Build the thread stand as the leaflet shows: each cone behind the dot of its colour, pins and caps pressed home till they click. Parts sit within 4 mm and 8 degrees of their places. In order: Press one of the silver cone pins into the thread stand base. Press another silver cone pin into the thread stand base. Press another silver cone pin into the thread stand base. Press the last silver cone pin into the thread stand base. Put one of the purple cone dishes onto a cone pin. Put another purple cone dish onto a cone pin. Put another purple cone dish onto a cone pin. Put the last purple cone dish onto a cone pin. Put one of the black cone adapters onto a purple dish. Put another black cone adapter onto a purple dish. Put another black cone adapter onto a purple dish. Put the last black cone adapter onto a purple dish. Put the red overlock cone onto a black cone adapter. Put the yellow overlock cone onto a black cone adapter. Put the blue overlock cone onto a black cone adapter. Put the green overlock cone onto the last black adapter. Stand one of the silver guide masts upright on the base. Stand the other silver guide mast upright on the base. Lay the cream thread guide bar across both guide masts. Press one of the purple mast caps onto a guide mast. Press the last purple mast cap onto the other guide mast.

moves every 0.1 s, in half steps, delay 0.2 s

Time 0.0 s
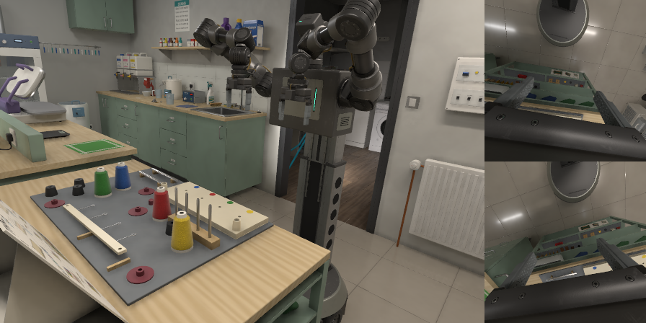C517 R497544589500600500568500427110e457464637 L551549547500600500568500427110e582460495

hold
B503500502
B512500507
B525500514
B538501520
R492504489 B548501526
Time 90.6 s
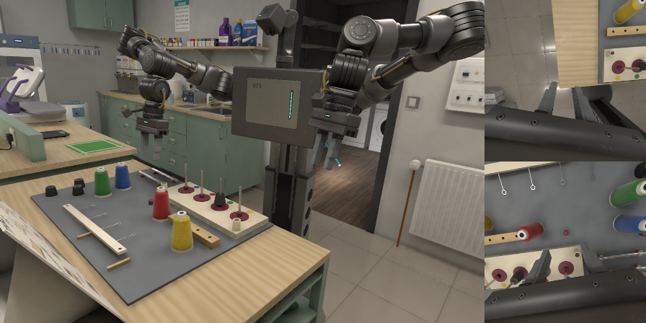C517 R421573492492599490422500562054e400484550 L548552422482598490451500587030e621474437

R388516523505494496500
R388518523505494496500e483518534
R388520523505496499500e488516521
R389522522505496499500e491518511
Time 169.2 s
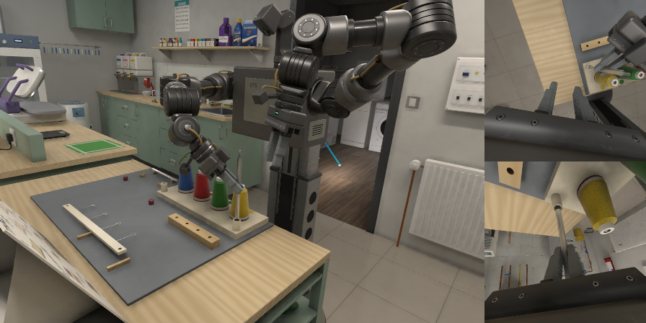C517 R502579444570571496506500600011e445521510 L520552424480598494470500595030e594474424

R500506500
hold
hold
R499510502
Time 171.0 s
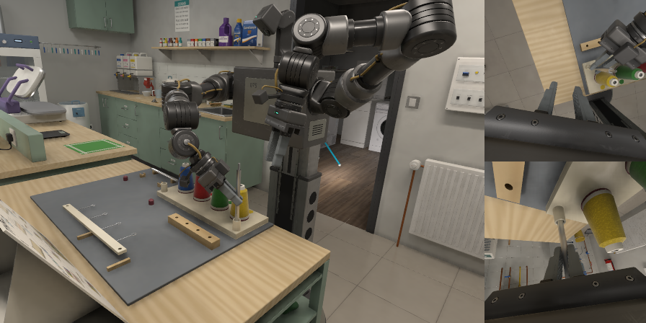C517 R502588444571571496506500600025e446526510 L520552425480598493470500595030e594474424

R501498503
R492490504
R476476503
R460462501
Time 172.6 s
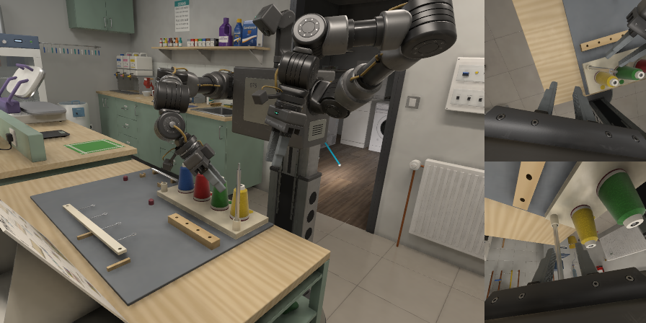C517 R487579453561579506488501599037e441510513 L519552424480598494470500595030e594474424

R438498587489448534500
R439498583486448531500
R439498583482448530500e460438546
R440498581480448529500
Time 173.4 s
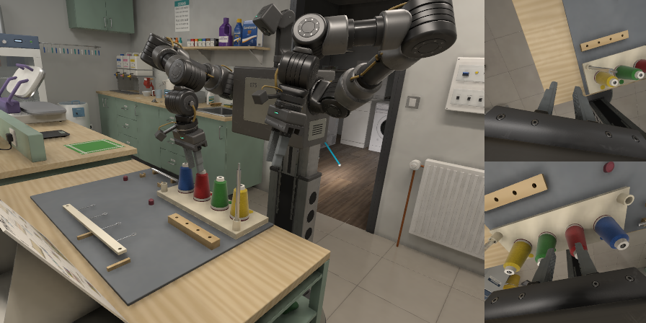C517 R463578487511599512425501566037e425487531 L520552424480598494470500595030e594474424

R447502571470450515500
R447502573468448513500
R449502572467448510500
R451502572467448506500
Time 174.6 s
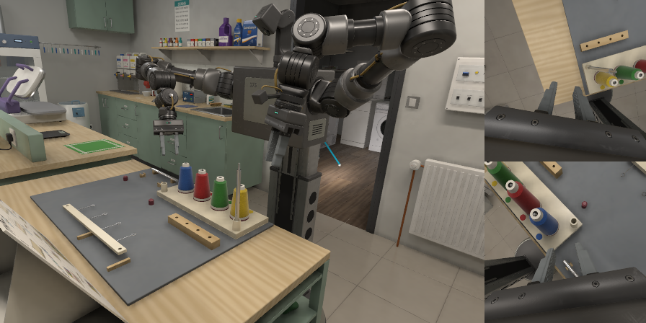C517 R433582531521584450407501463037e397512626 L519552425480598493470500595030e594474424

R469534562476458484500
R476534547481468487500
R484532530488480492500
R492526518496488494500
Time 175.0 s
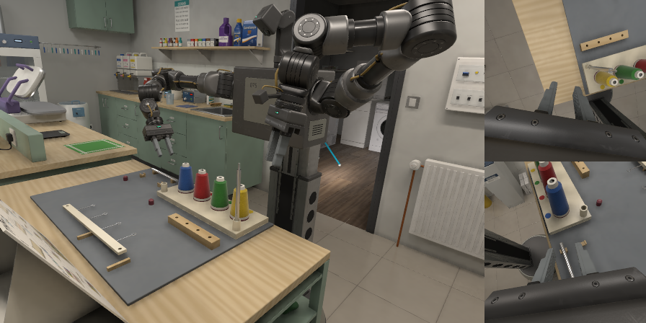C517 R427588545546570445424500435037e404520644 L520552425480598493470500595030e594474424

R496526511497492497500
R496530511497492497500
R497530510
R496522505
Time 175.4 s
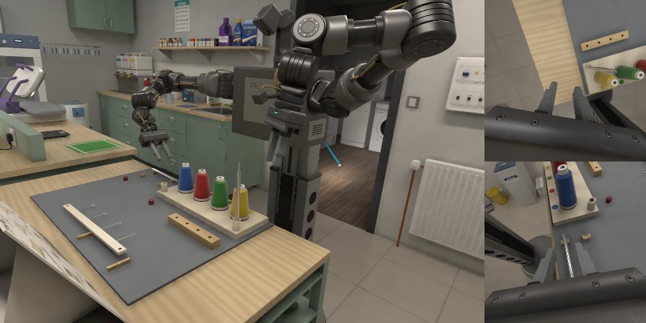C517 R425594549554565446430500429037e404522643 L520552424480598494470500595030e594474424

R497514501500498500500
hold
hold
hold
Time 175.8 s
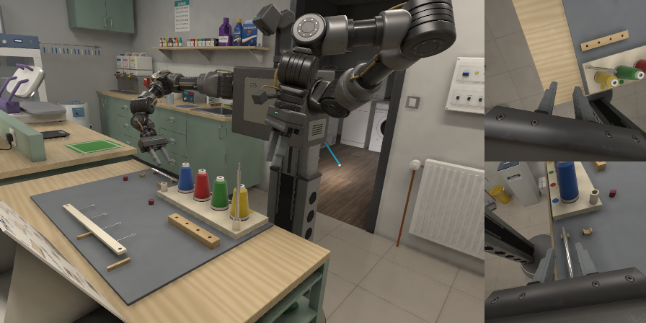C517 R424598550556564447431500427037e403523642 L519552424480598493470500595030e594474424

hold
R500524500
R500550500
R502562501
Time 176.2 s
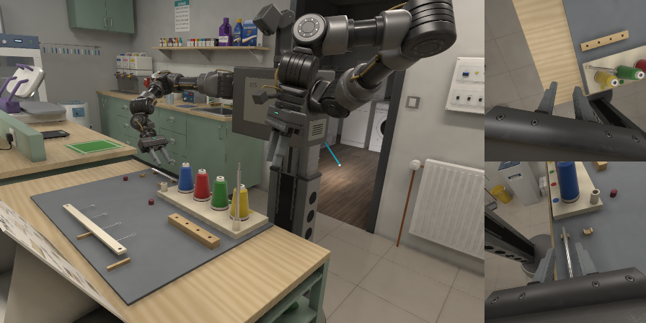C517 R424599550556564447431500427037e403523641 L519552424480598493470500595030e594474424

R499552502
R499536502
R500524500
R500512500
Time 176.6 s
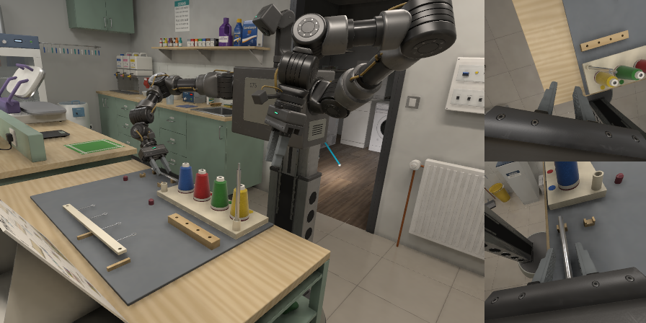C517 R424610550556564448432500427037e401527637 L519552424480598494470500595030e594474424

hold
hold
R500498500500500500463
hold
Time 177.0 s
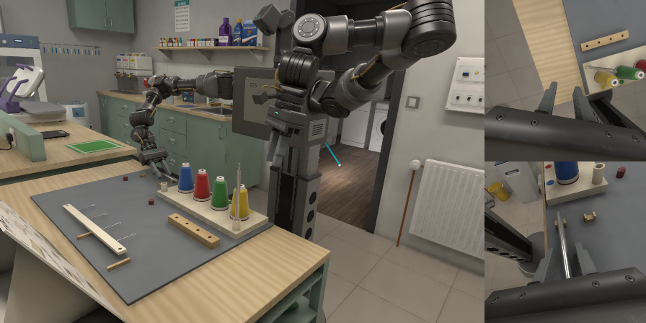C517 R424611550556564448431500427037e401527637 L519552424480598493470500595030e594474424

hold
hold
hold
hold
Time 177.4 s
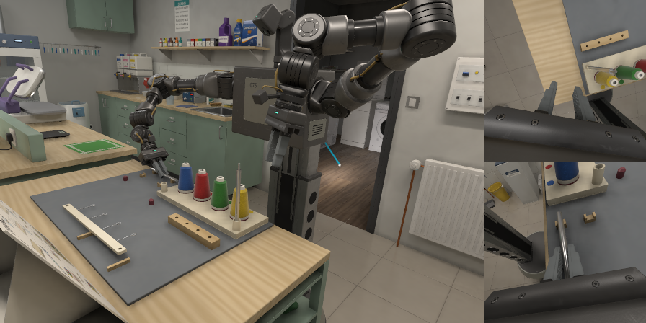C517 R424611550556564448431500427011e401527637 L519552424480598493470500595030e594474424

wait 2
R501476498502500501500
R502448494503502503500
R504430482511504512500
R508428469520506521500e490460486
R509430453532508531500
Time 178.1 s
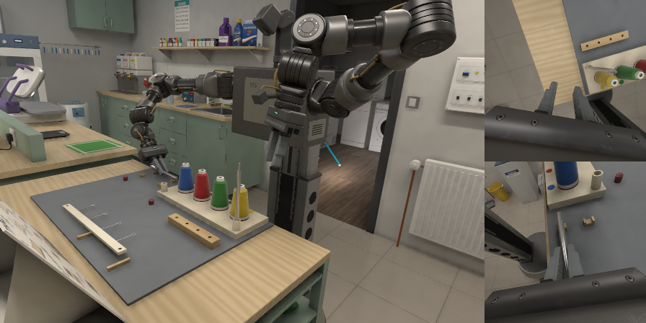C517 R424605549554566448431500428011e402524639 L519552424480598494470500595030e594474424

R510438444541512536500
R511448440546512540500
R509454440546512540500
R509460442548514541500e488398292
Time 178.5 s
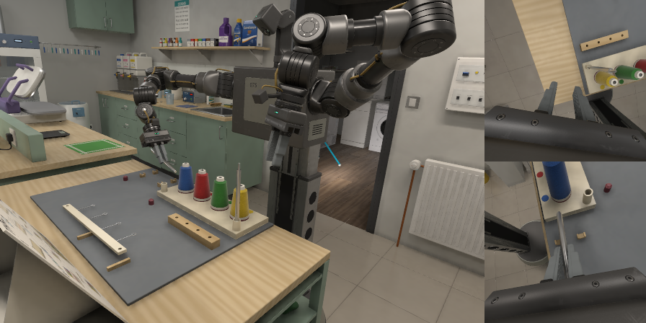C517 R426591540534587463426501433011e395512621 L519552425480598493470500595030e594474424

R510462444548514539500e517398280
R514466444549514537500e553394275
R514468444551514536500e587398280
R514472446551512536500e619406291
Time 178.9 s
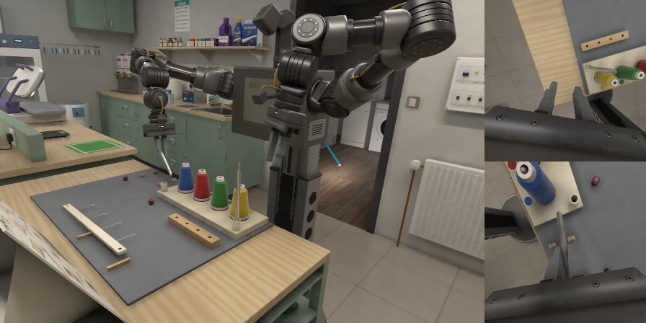C517 R428583529506600493420500440011e397492578 L519552424480598493470500595030e594474424

R514474446552512534500e643426309
R516478446553512532500e662454320
R514484450549512529500e664490341
R512492458541510524500e647514373
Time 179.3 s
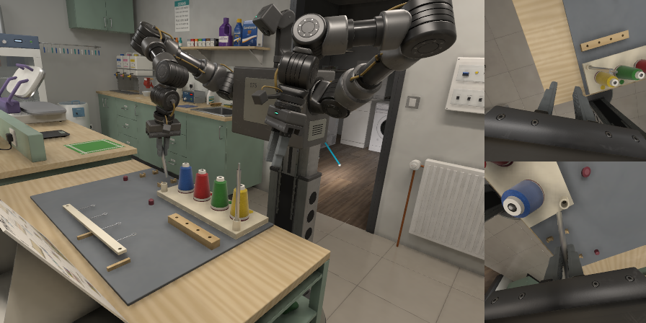C517 R430578517483594530414501449011e425476538 L519552424480598493470500595030e594474424

R511500468530508518500e618528408
R507508479520504511500
R503512490511502506500
R501510498503500503500
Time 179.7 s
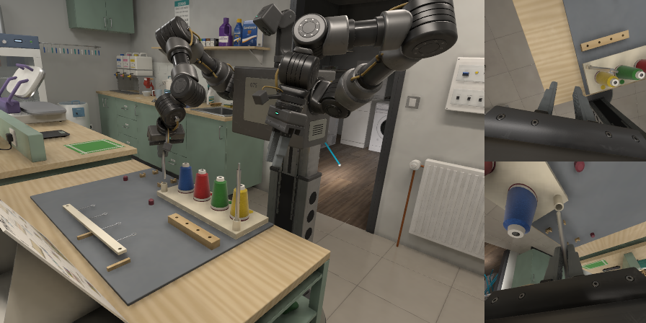C517 R433576509472579555411500455011e449481518 L520553424480598494470500595030e594474424

hold
R500500500
hold
hold
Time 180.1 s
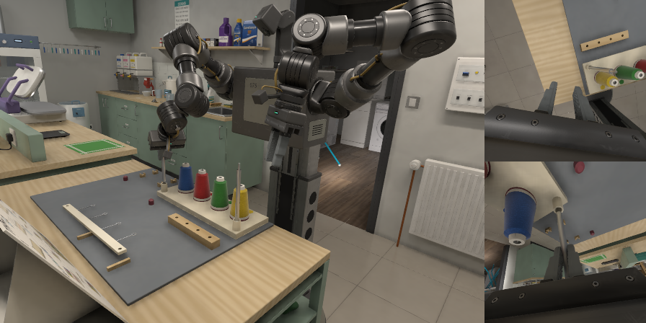C517 R433578508471577557411500455011e451483516 L519552424480598493470500595030e594474424

R500504500
R499508502
R499510502
R500510500
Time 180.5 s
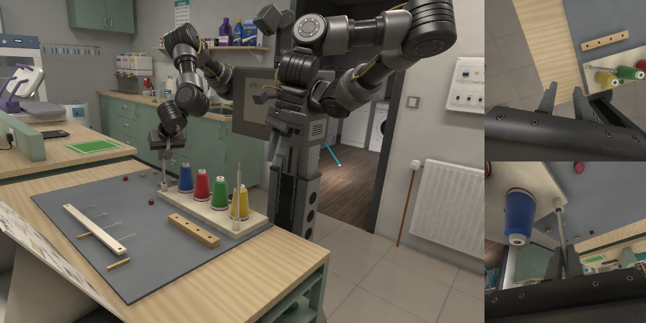C517 R433578508471577557411500455011e451483516 L520552424480598494470500595030e594474424

R500510500
R500510500
hold
hold
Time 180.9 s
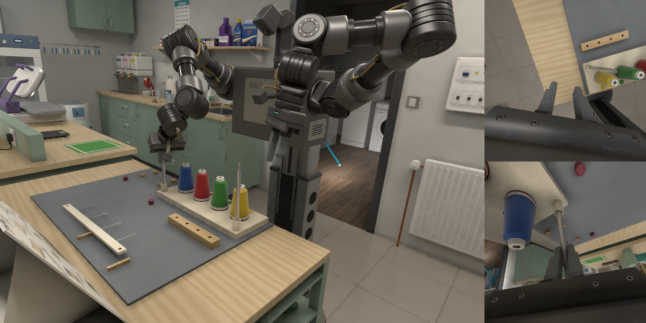C517 R433581508471577557411500455011e450485515 L520552424480598494470500595030e594474424

hold
R502510501
R502520501
R500526500
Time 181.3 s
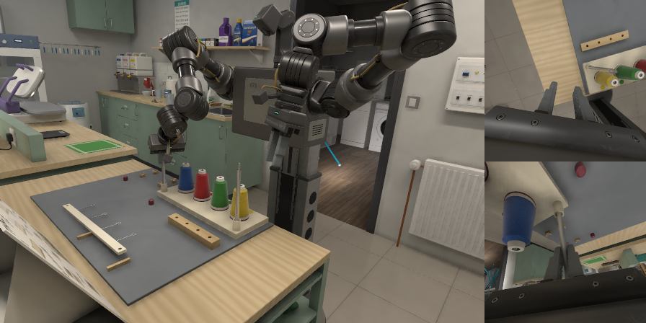C517 R433582508471577557411500455011e450486515 L520552424480598493470500595030e594474424

R500524500
R500522500
R500518500
hold
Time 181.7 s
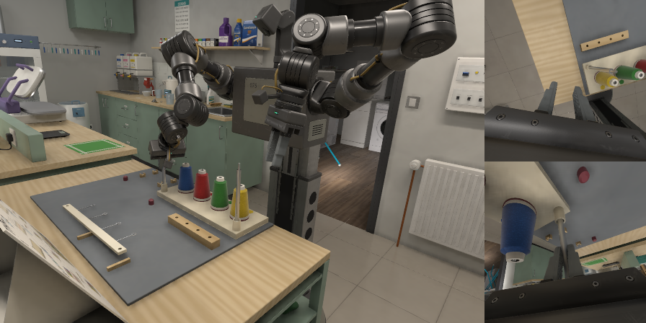C517 R433587508471577557411500455011e450490514 L519552424480598494470500595030e594474424

hold
hold
hold
R499504502501500498523
hold
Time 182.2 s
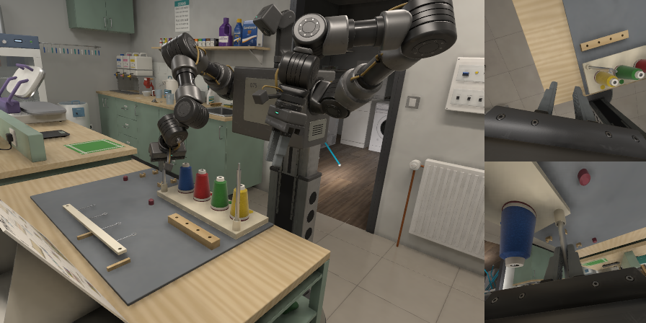C517 R433588508471576557411499455011e450490513 L520552424480598493470500595030e594474424

hold
hold
R500500500
hold
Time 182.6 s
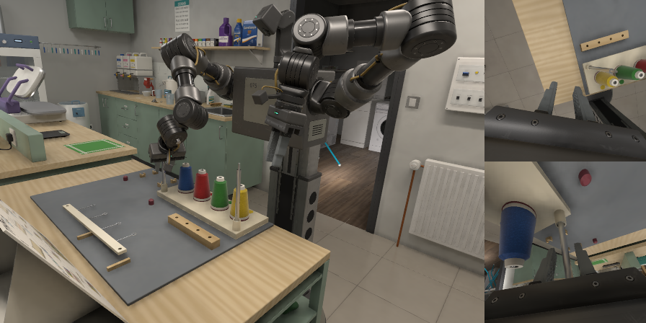C517 R433588508471576558411500455034e449491513 L519552424480598494470500595030e594474424

R504490493
R511474480
R514458469
R518450464
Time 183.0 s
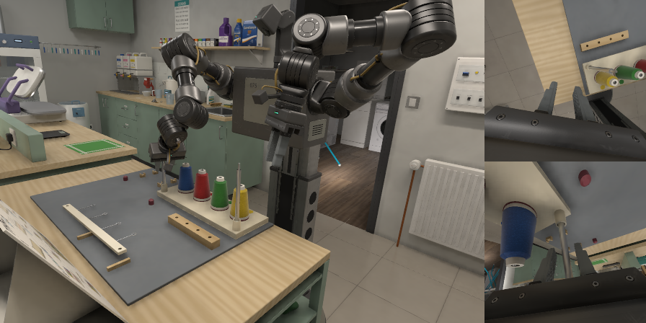C517 R434586507471577558411500455034e451490513 L519552424480598493470500595030e594474424

R516458470
R509478484
hold
hold
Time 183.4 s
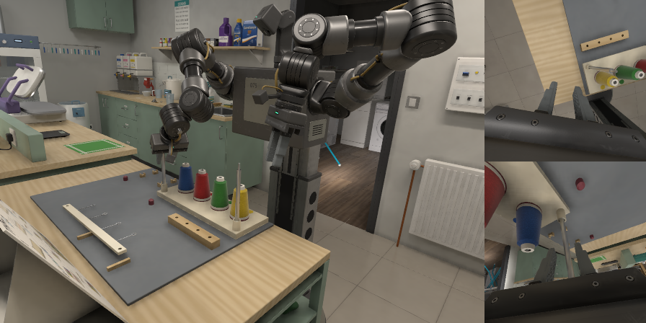C517 R437578501471577558411500455034e458486512 L520552424480598494470500595030e594474424

hold
hold
hold
R500470500500500500514
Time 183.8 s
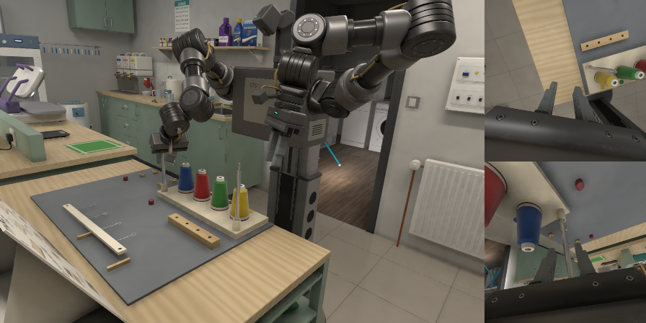C517 R437578501471577558411500455034e458486512 L519552424480598494470500595030e594474424

R496438501498500499500
R486410504496500499500
R477402507494502498500
R463414509493502496500
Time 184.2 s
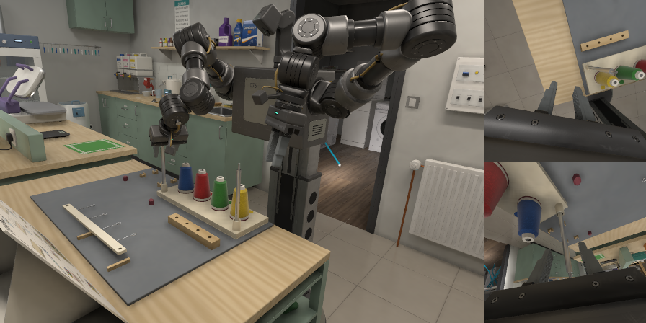C517 R436568501472577557411500455048e459479515 L519552424480598494470500595030e594474424

R456440511491502495500
R459466510491500495500
R466484508493500496500
R470494507492500498500
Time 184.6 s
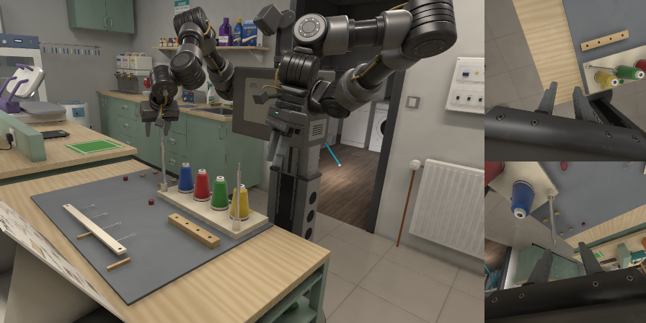C517 R428554503475582552410500456048e456468523 L520552424480598494470500595030e594474424

R463498509490502497500
R439510514485502493500
R414524518480502489500
R400540522478504489500
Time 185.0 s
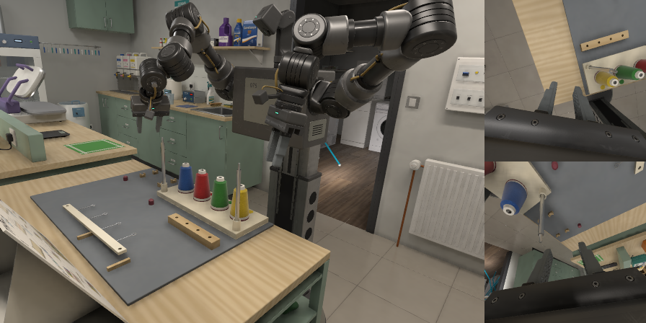C517 R420554504478586546410500457048e447466529 L520552424480598494470500595030e594474424

R398550521476504490500
R405558521476502490500e397538565
R410560519478502491500e396554567
R412566518478502491500e402570562
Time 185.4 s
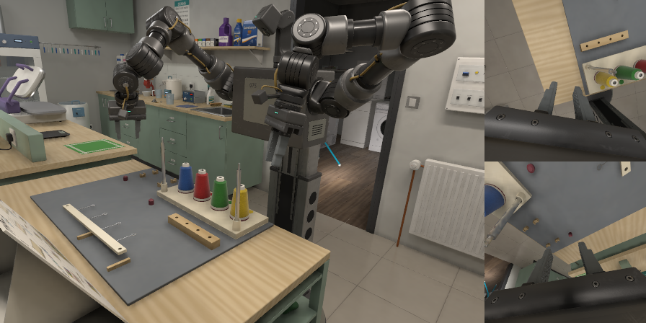C517 R400563509486594532409500459048e427470541 L519552424480598493470500595030e594474424

R412570518477502493500e415572561
R414574518479502493500e426576558
R417574517479502493500e436580553
R418576517480502491500e446584548
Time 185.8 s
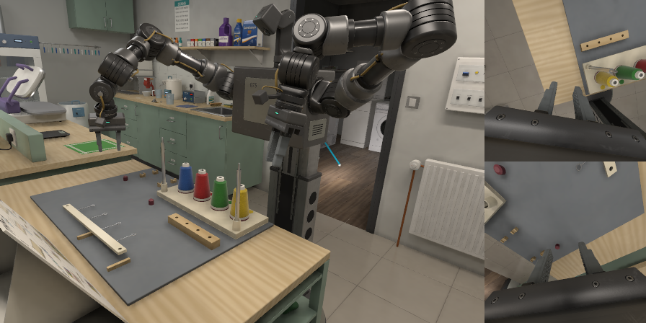C517 R382578512492598518408500460048e409485553 L519552424480598494470500595030e594474424

R421574516480502491500e457582541
R430568515483502494500e467580529
R444556511485502495500e479566518
R462540507e488548511
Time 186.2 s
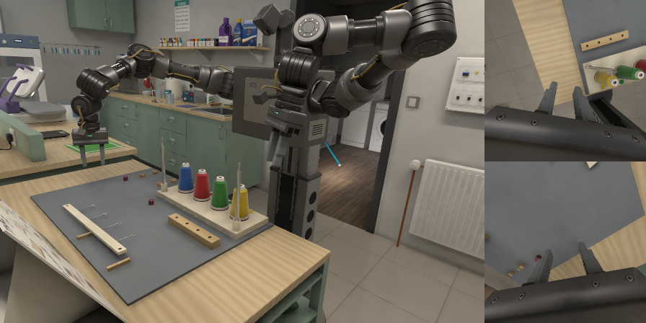C517 R366593516498600505408501462048e400502561 L519552424480598493470500595030e594474424

R478522503494500500500
R492508499
hold
hold
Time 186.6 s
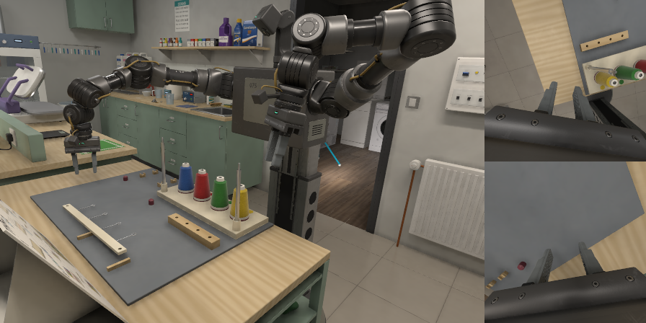C517 R360599517500600500407500462048e398509562 L519552424480598494470500595030e594474424

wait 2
B500500504
B500500515
B500500532
R504498495 L505500498 B500500547
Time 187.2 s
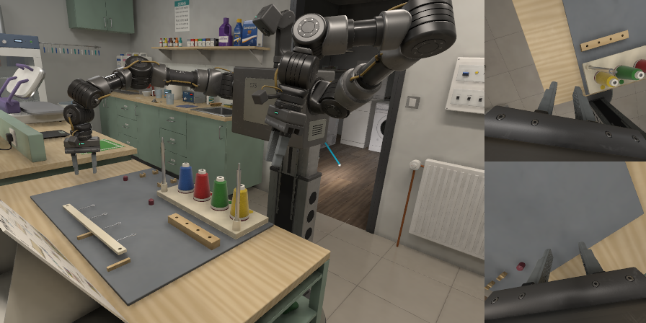C517 R360599516500600500408500462048e398509560 L520552424480598493469500595030e596474425

R505498493500500500500 B500500560
R505498493 B500500568
L504500500 B500500573
B500500571
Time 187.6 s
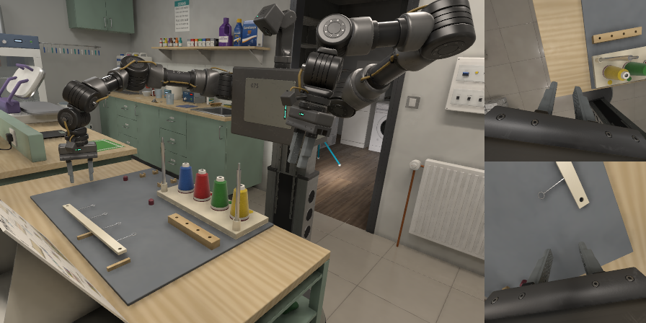C517 R369599489500600500414500449048e401509535 L541552422481598491456500590030e618474435

B500500567
B500500558
B500500545
R497500503 L496500502 B500500529
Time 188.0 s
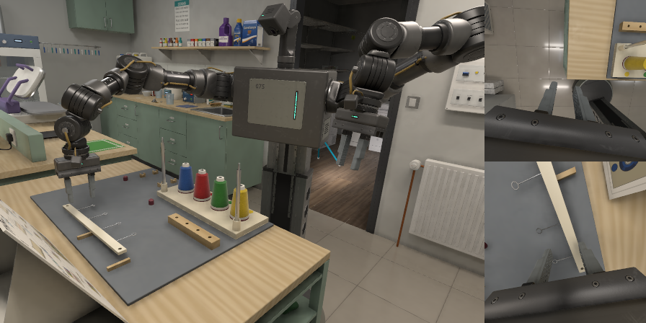C517 R388598455500600500426500432048e409509508 L570552424483598487439500579030e642474451

B500500513
R493500505 L492498500
hold
hold
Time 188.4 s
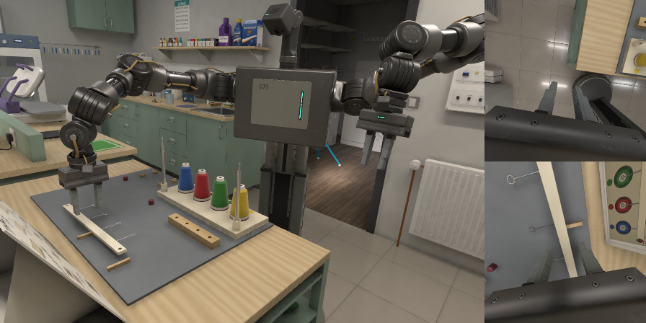C517 R396598444500600500431500427048e412509501 L580552426484598486433500574030e647474457

R503500500
hold
hold
hold
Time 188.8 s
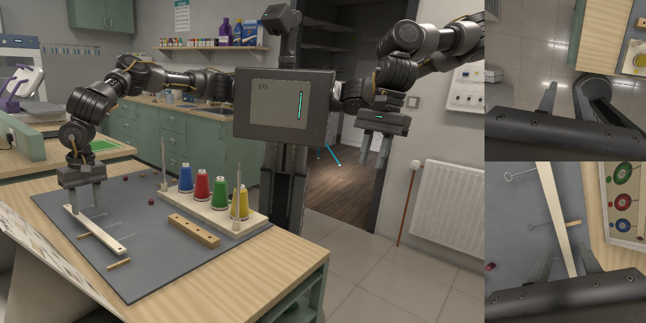C517 R396598444500600500431500427048e412509501 L579552426485598486433500574030e647474456

hold
R501526501
R503550503
R503560503
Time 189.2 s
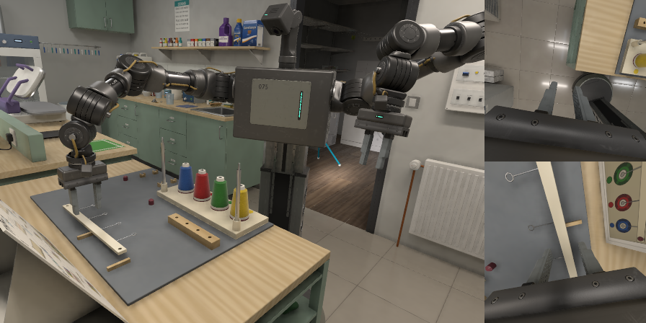C517 R395599445500600500431500427048e412510501 L579552426485598486433500574030e647474456

R500552500e501542496
R500538500e498538496
R500524500e500526497
R500510500e503506500
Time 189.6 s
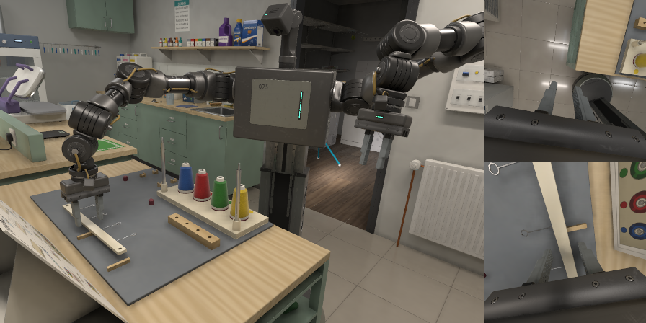C517 R396610445500600500431500427048e412518500 L579552426485598486433500574030e647474456

Re499502499
hold
R500500500500500500460
R500498500500500500460
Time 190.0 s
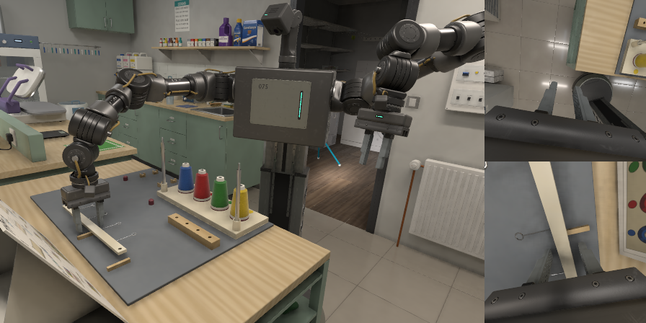C517 R396612445500600500431500427048e412519500 L579552426485598486433500574030e647474456

R500500500500500500460
R500500500500500500460
hold
hold
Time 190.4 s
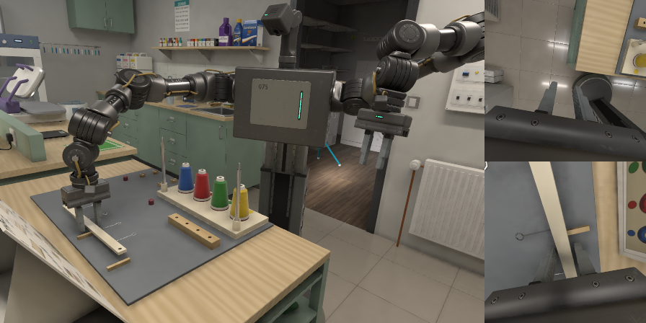C517 R396612445500600500431500427022e412519500 L579552426485598486433500574030e647474456

hold
hold
R503472503
R507444504
R519414509
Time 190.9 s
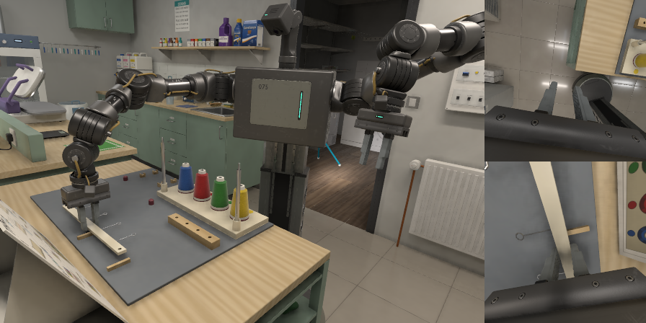C517 R396611445500600500431500427021e412518501 L579552426485598486433500574030e647474456

R532404516
R546400521
R556408524503500500500e493430526
R566414528e497426527
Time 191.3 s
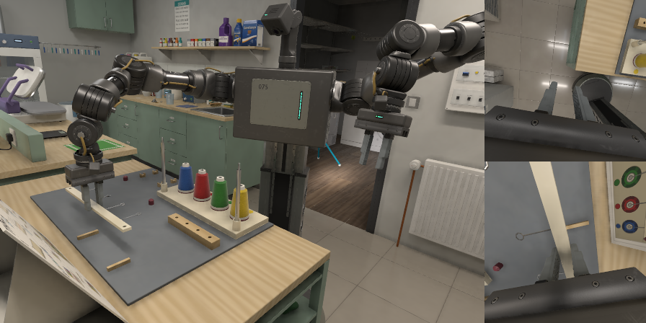C517 R402593447499600499431499427021e408506506 L579552426485598486433500574030e647474456

R572420531e504424525
R577424535e507428525
R581428536503500500500e514430521
R584432539e519432518
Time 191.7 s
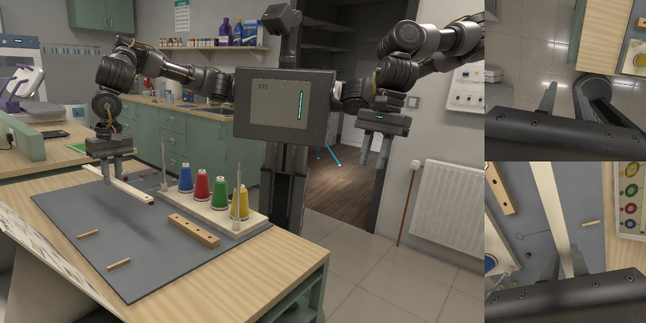C517 R416576453499600500431499427021e408491512 L579552426485598486433500574030e647474456

R587438539e522438515
R589442539503500500500e528438514
R589446539e530442509
R594452543
